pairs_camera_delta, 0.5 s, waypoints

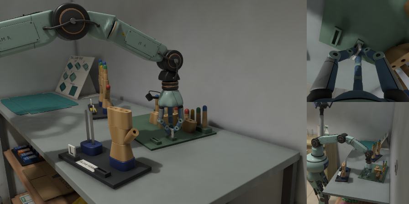R 66 100 1013, 4 97 22, 86 -14 48, 5, tips 0 -12 147, 8 5 146, -7 5 147. Base. Camera 372, -3 -97 -22

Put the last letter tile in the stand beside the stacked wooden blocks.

position x=-12 y=-62 z=-28 rotation rx=+0.0 ry=-1.0 rz=-0.3 grip=-5 thumb thumb_x=+0 thumb_y=+6 thumb_z=-3 index index_x=-5 index_y=-3 index_z=-3 middle middle_x=+6 middle_y=-4 middle_z=-3
